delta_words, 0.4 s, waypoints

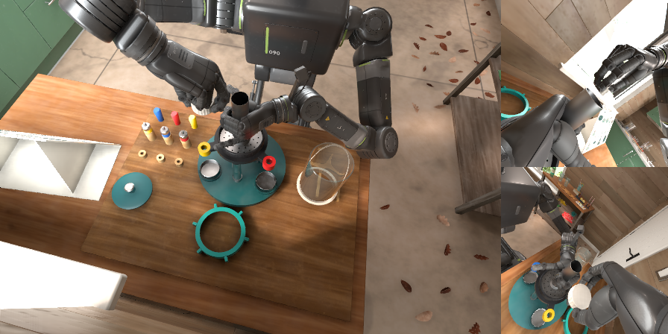R -88 414 350, 0 100 -1, 100 -1 -10, 38, tips 15 18 124, 25 72 125, 5 70 125, -10 43 56, -22 42 51. L -75 497 399, -94 3 35, 35 1 94, 42, tips 15 25 115, 20 -33 76, 6 -31 74, -8 -27 72, -29 -116 93. Base. Camera 755, 1 89 45, 100 -1 0

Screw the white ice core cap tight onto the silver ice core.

R right 69 up 22 away 29 ccw 16 close 15t501520496i498490498m500491497r500500500l501499500 L right 1 near 1 tipaway 0 open 2t500501500i500498495m500498492r500497494l500500500
